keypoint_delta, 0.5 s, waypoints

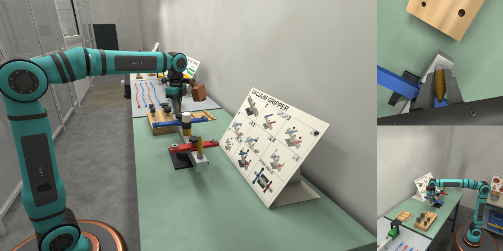R -61 364 987, 0 100 0, 52 0 85, 17. Camera 513, -1 41 91, 100 2 0

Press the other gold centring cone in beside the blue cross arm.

R500507500508499514491499485
